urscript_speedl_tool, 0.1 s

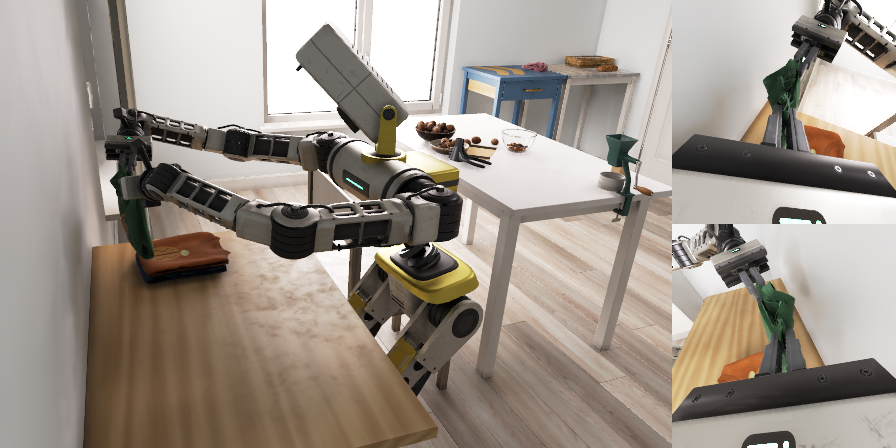R -500 467 1328, 18 36 -92, -98 -6 -21, 8. L -438 465 1212, -56 36 75, 81 7 58, 8. Base. Camera 710, 1 41 91, 100 -3 0

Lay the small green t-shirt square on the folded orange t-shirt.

speedl(in_tool([-0.027, 0.026, 0.020, 0.01, 0.02, -0.10]), a=5) # right
rq_move(238) # right
speedl(in_tool([-0.029, -0.016, 0.014, -0.01, 0.02, 0.10]), a=5) # left
rq_move(238) # left
set_base([0.000, 0.000, 0.00])
